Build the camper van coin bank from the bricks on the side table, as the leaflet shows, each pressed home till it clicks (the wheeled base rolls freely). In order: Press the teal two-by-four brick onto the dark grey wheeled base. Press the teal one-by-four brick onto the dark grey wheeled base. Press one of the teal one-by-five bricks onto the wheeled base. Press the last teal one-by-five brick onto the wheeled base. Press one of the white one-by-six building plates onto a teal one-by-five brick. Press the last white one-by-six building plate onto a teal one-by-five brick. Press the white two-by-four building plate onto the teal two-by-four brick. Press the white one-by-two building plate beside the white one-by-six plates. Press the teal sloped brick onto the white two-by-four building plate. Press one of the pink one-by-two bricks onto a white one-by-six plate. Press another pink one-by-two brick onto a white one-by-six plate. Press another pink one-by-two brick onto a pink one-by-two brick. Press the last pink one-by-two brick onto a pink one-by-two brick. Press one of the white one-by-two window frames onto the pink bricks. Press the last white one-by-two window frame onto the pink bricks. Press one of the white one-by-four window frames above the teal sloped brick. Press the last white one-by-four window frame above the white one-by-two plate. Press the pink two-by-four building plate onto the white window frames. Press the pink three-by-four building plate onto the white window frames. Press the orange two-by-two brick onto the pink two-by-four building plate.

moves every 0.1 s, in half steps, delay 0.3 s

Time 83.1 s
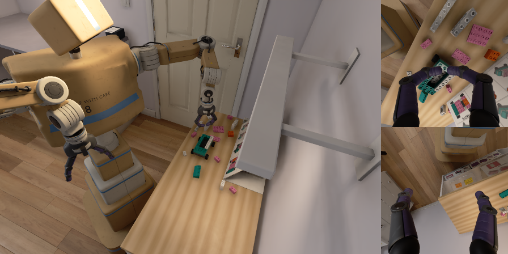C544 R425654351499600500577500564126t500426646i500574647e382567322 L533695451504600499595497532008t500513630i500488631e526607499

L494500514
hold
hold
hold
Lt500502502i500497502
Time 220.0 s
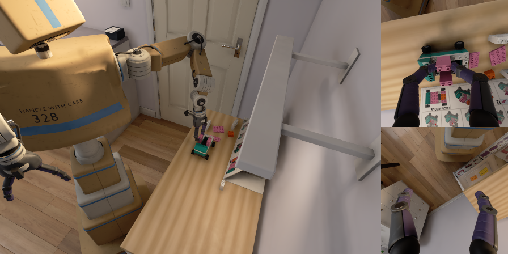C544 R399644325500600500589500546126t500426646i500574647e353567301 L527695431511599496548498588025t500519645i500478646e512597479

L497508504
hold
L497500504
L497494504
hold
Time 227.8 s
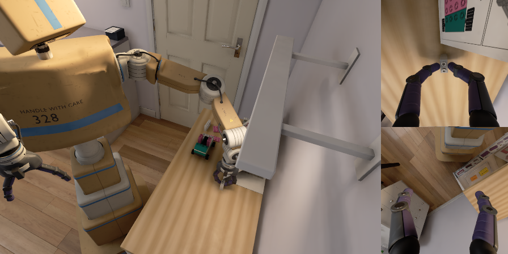C544 R399644325499600500589500546126t500426646i500574647e353567301 L551708372500600500593500463014t500514646i500484647e528610413

L489462497t500480488i500532481
L473444487t500477487i500533480
L459434479i500533481
L449436473
L455452474500500500500e499474485
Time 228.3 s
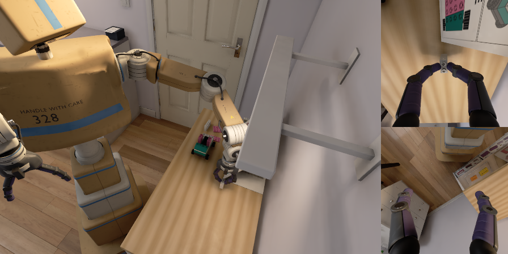C544 R399644325499600500589500546126t500426646i500574647e353567301 L550703372500600500593500463009t500512646i500486646e529608414

L468470483e498478483
L480486492e498486488
L490494498
hold
hold
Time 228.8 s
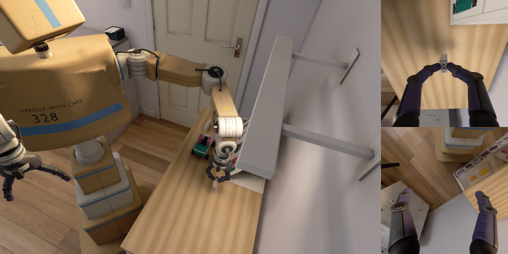C544 R399644325499600500589500546126t500426646i500574647e353566301 L541691366501600500593499463009t500512645i500486646e530601414

hold
B499501500
B495505500
B489511500
B483516500
B477522500
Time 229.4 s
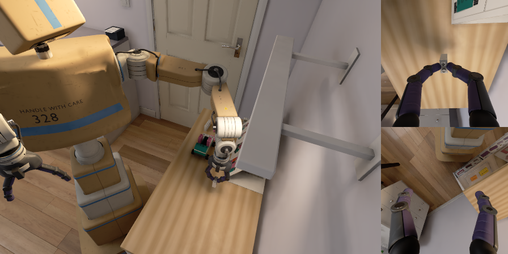C544 R399644325499600500589500546126t500426646i500574647e353566301 L540691366500600500593500463009t500512645i500486646e530600414

B472527500
B467531500
B464534500
B460539500
B459541501
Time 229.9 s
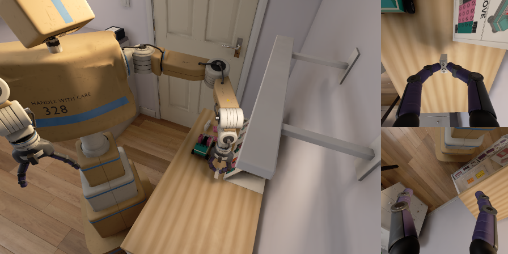C544 R403644338500600500589500546126t500426646i500574647e358566315 L544691379500600500593500463009t500512645i500486646e534600428

B456542501
B456542500
B456542500
B457542500
B459540500
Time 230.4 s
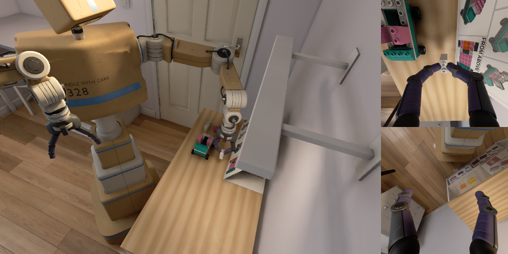C544 R412644366499600500589501546126t500426646i500574647e366566342 L553691407500600500593500463009t500512645i500486646e542600455

B463536500
B465534500
B470530501
B475524501
B480519500
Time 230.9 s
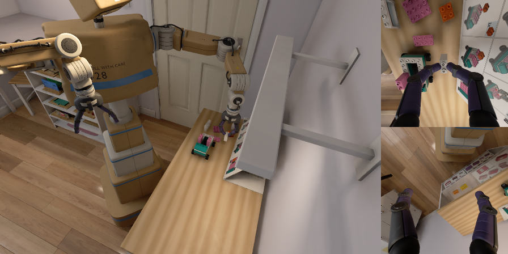C544 R420644396499600500589501546126t500426646i500574647e374567371 L561691436500600500593500463009t500512645i500486646e550600484

B486513500
B492508500
hold
hold
hold
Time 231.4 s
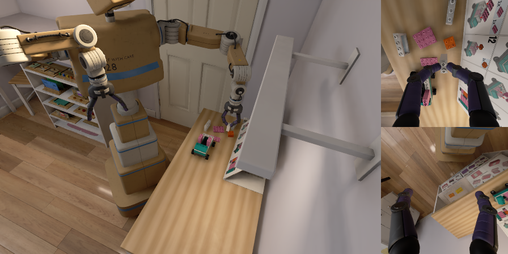C544 R425644412499600500589501546126t500426646i500574647e379567387 L566691453500600500593500463009t500512645i500486646e555600500

hold
hold
L489492497
L479486486
L463478472500502500500e495480469
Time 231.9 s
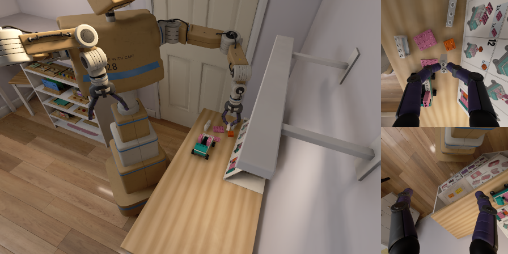C544 R425644413499600500589500546126t500426646i500574647e380567389 L567691454500600500593500463009t500512645i500486646e556600502

L445470461501502502500e490466456
L431462451502504504500e484464445
L423462446502504504500e476468438
L426466446502506504500e473470437
L434474453502506504500e475474445
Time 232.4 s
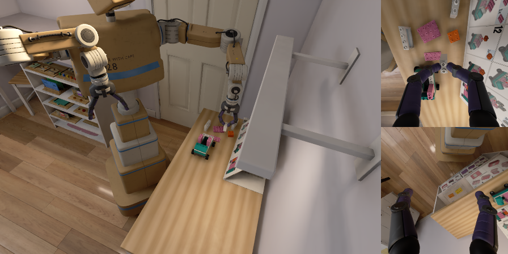C544 R425644413499600500589501546126t500426646i500574647e380566389 L560687448500600500593500462009t500512645i500486646e555596497

L454488468e477486458
L472498481501502502500
L486498491
hold
hold
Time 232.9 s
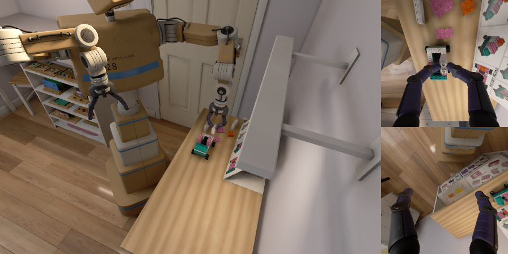C544 R425644413499600500589500546126t500426646i500574647e380566389 L543681436497600502591503458009t500512645i500486646e549589484

hold
L496498502
L497498504
L497498504
hold
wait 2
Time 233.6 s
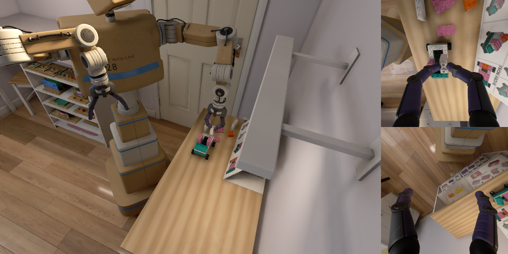C544 R425644413499600500589500546126t500426646i500574647e380567389 L541681434497600502591504458009t500512645i500486646e548589482

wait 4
L497502499499498498500
L496510497
L497520499
L498526501
L496530502
L496532500
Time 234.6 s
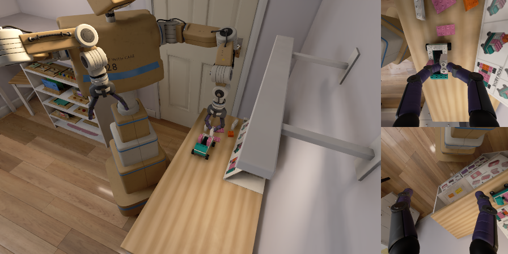C544 R425644413499600500589500546126t500426646i500574647e380567389 L541683434497600501591503459009t500512645i500486646e548590482

L496526500
L497520499
L497512499
L496508500
L496504502
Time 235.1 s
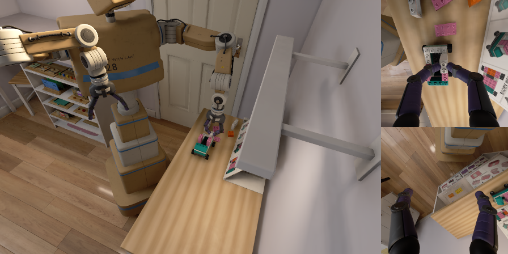C544 R425644413499600500589500546126t500426646i500574647e380567389 L541692434497600502591503459009t500512645i500486646e547595480

L496502502
hold
hold
hold
hold
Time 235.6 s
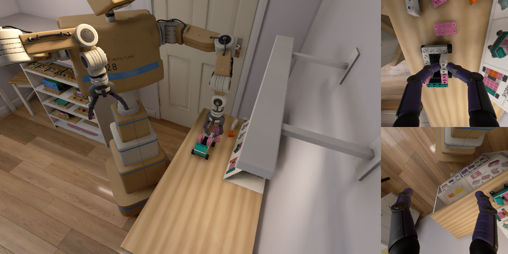C544 R425644413499600500589500546126t500426646i500574647e380567389 L541694434497600501591503459009t500511645i500486646e547596479

L499504503
L499506503
L496508502
L496508502
hold
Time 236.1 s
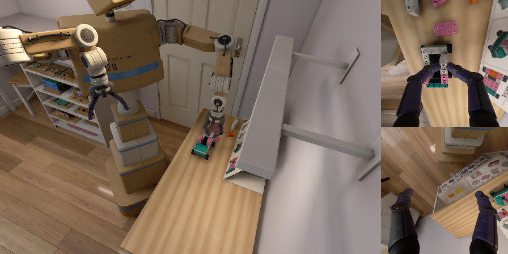C544 R425644413499600500589500546126t500426646i500574647e380567389 L541694434497600501591503459009t500511645i500486646e547597479

L501506502
hold
R498498501 L497504504500498500500t500479490i500534481
L497500504
L497496504
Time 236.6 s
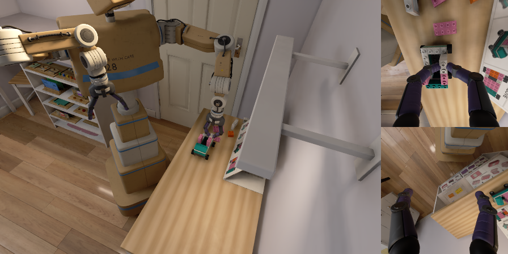C544 R425644413500600500589500546126t500426646i500574647e380567389 L541695433497600501591503459009t500511645i500485646e547597479

L497496504
hold
hold
hold
Lt500484492i500527486
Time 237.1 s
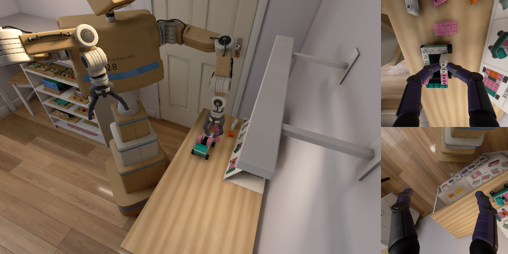C544 R425644413499600500589500546126t500426646i500574647e380567389 L541694433497600501591503459009t500511645i500486646e547597479

Lt500494498i500510497
Lt500501500i500499500
Lt500503500i500497500
Lt500505500i500495500
Lt500509500i500493500
hold
Lt500505500i500498500
L496494502t500501500
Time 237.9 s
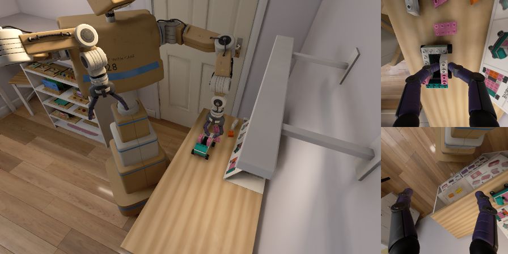C544 R425644413499600500589500546126t500426646i500574647e380567389 L541694434497600501591503459016t500515646i500483646e547597479

L496484502
L499472503
L501456506
L507444510500496500500
L520456521500486500500
